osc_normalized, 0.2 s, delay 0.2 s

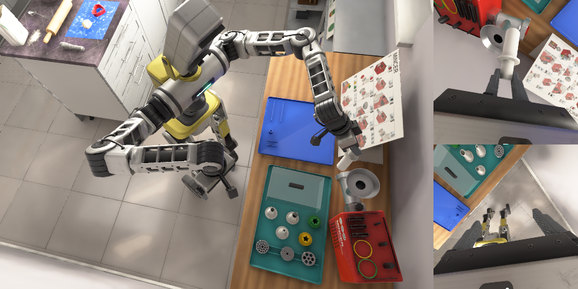R 404 -230 1259, 0 0 -100, 0 -100 0, 110. L 651 164 1205, 60 22 -77, -63 72 -28, 24. Base. Camera 627 -367 2076, -35 25 -90, 73 68 -9

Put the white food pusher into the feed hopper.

[0.000, 0.000, 0.000, 0.000, 0.000, 0.000, -1.00, 0.206, -0.079, -0.056, 0.216, -0.043, -0.241, 1.00, 0.000, 0.000, 0.000]
